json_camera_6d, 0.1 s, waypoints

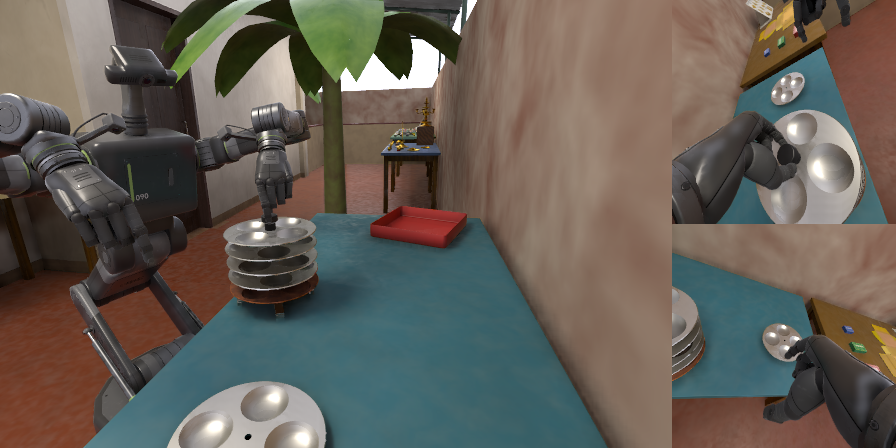R -314 37 547, 15 88 45, 81 15 -57, 56, tips 15 -2 124, 15 95 125, 6 44 74, -10 40 66, -22 39 59. L -145 -19 771, 2 95 30, -14 -29 95, 16, tips 14 -25 124, 15 -68 125, 6 -45 63, -10 -41 57, -22 -41 51. Base. Camera 407, -3 -95 -30
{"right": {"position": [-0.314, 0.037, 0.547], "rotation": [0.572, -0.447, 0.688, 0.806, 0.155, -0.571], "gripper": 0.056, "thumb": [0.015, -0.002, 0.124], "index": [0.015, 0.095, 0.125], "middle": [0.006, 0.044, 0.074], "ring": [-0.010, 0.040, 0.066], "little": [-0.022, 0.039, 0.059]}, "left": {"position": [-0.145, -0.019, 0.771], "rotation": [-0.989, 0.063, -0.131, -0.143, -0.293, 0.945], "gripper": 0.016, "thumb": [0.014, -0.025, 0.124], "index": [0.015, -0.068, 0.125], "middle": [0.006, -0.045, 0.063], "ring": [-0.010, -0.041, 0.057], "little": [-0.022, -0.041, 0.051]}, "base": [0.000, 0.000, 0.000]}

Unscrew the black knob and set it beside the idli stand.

{"right": {"position": [-0.315, 0.036, 0.547], "rotation": [0.575, -0.437, 0.692, 0.806, 0.157, -0.571], "gripper": 0.056, "thumb": [0.015, -0.002, 0.124], "index": [0.015, 0.094, 0.125], "middle": [0.006, 0.044, 0.074], "ring": [-0.010, 0.040, 0.066], "little": [-0.021, 0.039, 0.059]}, "left": {"position": [-0.145, -0.017, 0.772], "rotation": [-0.918, 0.138, -0.373, -0.397, -0.266, 0.879], "gripper": 0.002, "thumb": [0.019, -0.056, 0.112], "index": [0.020, -0.038, 0.114], "middle": [0.006, -0.045, 0.063], "ring": [-0.010, -0.041, 0.058], "little": [-0.021, -0.041, 0.051]}, "base": [0.000, 0.000, 0.000]}
